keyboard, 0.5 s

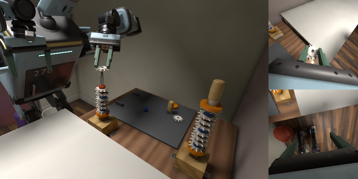R -374 201 538, 0 100 0, -56 0 -83, 110. L -105 155 520, -2 71 -71, -100 0 2, 32. Base. Camera 1208, 3 43 90, 100 -7 0

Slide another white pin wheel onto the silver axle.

L> a2 f15 s2 x31
